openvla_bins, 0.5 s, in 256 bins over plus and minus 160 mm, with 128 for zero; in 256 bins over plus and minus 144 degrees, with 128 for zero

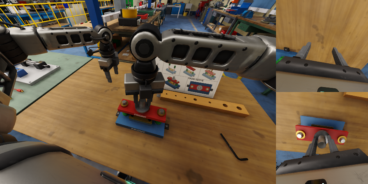R 17 42 344, 0 70 72, 100 -6 6, 35. L -142 -91 528, 0 70 72, 28 -69 67, 72. Base. Head 19 46. Camera 409, 0 -70 -72

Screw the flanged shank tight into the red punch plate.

128 128 128 128 104 103 1 128 128 128 128 128 128 167 128 128 128 128 128
